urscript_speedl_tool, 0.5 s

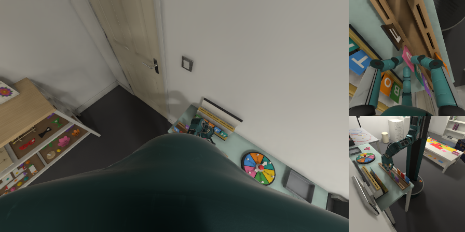R 213 833 269, 4 100 5, -99 3 16, 21, tips 0 -19 153, 17 10 152, -16 9 153. Base. Camera 1717, 0 89 47, 100 0 0

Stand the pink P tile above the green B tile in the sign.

speedl(in_tool([0.000, 0.000, 0.000, 0.00, 0.00, 0.00]), a=5)
rq_move(250)
set_thumb([0.000, 0.015, 0.000])
set_index([-0.010, -0.006, 0.000])
set_middle([0.013, -0.008, 0.000])
set_base([0.000, 0.000, 0.000])
